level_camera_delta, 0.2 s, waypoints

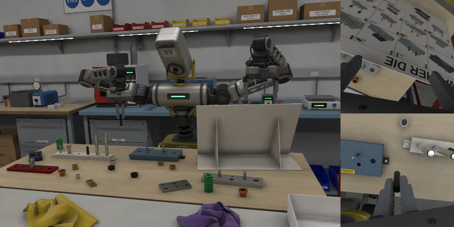R -243 266 1355, -1 100 0, -99 -1 -11, 11. L 360 172 1184, 0 100 0, 100 0 8, 110. Base. Camera 467, -1 19 98, 100 4 0

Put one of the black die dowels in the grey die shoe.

R566502498500500499490 L500500500 B500500500
